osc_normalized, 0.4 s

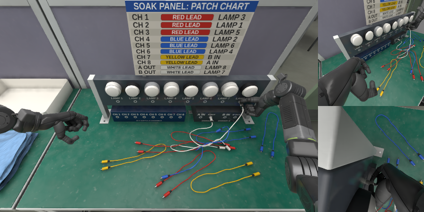R 585 -410 940, 47 73 -50, -3 -55 -83, 0, tips 16 35 105, 19 56 108, 7 45 63, -10 42 57, -22 42 51. L 350 275 1028, -21 -46 -86, -95 32 6, 13, tips 17 -27 106, 18 -66 108, 6 -43 75, -10 -40 66, -22 -39 60. Base. Head 0 47. Camera 67 1 1485, 68 0 -73, 0 -100 0

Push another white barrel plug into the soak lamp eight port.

[-0.045, -0.006, -0.014, 0.000, 0.000, 0.000, 0.95, -0.027, -0.113, 0.060, -0.023, 0.117, 0.067, 0.000, -0.007, 0.008, 0.007, 0.000, -0.001, 0.000, 0.000, 0.000, 0.011, -0.003, -0.003, 0.000, 0.000, 0.000, 0.73, 0.000, 0.000, 0.000, 0.000, 0.000, 0.000, 0.000, 0.000, 0.000, 0.000, 0.000, 0.000, 0.000, 0.000, 0.000, 0.002, 0.000, 0.001, 0.000, 0.000]
